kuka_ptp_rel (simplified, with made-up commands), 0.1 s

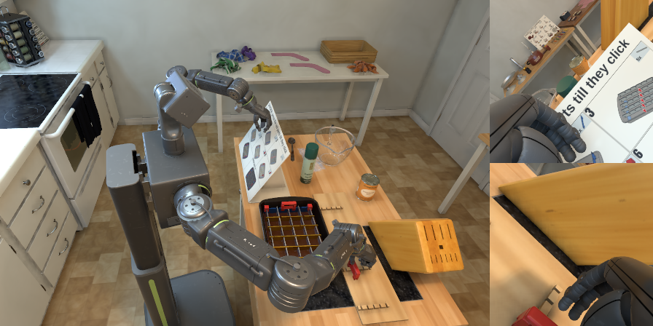R joints 97 65 -112 97 63 -51 56, 571 -357 987, -5 2 -100, 98 -18 -5, 20, tips 13 23 105, 20 56 105, 5 56 105, -8 34 55, -18 32 50. L joints 141 74 -124 130 90 -58 32, 443 226 1173, 5 -3 -100, -90 43 -6, 9, tips 13 -29 104, 20 -50 106, 5 -50 105, -8 -33 55, -18 -33 50. Torso joints 779. Base. Camera -1 -769 1894, 27 72 -64, 94 -33 3

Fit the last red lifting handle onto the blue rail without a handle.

R: GRIP(19.6)
L: GRIP(9.1)
